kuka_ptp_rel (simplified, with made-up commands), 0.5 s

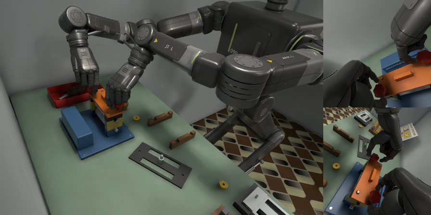R joints 73 16 -34 46 76 -99 -76, 604 -159 143, 0 0 -100, -8 100 0, 23, tips 15 20 124, 15 74 126, 6 43 73, -9 40 64, -21 38 58. L joints 91 4 -92 81 50 -94 101, 548 -43 144, 1 0 -100, -92 -39 -1, 23, tips 15 -21 124, 15 -74 126, 6 -43 74, -10 -40 65, -21 -39 59. Torso joints 256. Base. Camera 725 467 544, -45 -66 -60, -87 47 14

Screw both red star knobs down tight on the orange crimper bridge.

R: PTP_REL {A1 6.72, A2 -5.11, A3 -2.78, A4 -16.17, A5 -0.41, A6 -4.49, A7 -17.30}
R: GRIP(23.0)
R: SET_ring({ring_x -1.0, ring_y 0.0, ring_z 2.7})
R: SET_little({little_x -0.4, little_y 0.9, little_z 1.4})
L: PTP_REL {A1 -0.13, A2 -4.34, A3 0.12, A4 -6.69, A5 2.02, A6 -6.10, A7 8.28}
L: GRIP(22.9)
